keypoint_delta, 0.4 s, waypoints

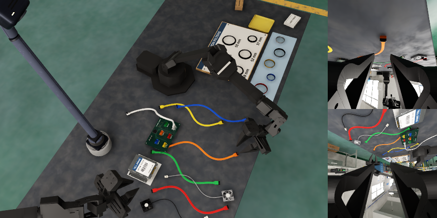R -171 997 339, 64 56 53, -64 1 77, 29. L 215 1177 542, -67 71 -22, 30 -1 -95, 29. Camera 1234, -6 85 53, 100 7 0

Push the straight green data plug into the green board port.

L492540489495500509500499511
